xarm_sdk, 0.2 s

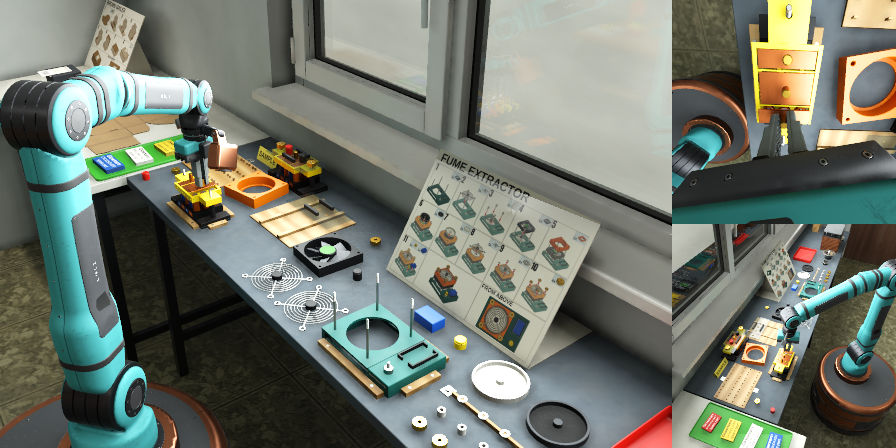R 364 459 104, 0 0 -100, 85 53 0, 10. Base. Camera 180 -1197 894, 27 83 -49, 95 -32 -2
arm.set_servo_cartesian([364.1, 458.8, 103.9, -179.8, 0.2, 121.7])
arm.set_gripper_position(75)
base.move(0.0, 0.0, 0.0)

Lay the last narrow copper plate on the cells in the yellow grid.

arm.set_servo_cartesian([363.9, 459.0, 101.5, -179.0, -3.7, 121.6])
arm.set_gripper_position(0)
base.move(-0.1, 0.1, 0.0)
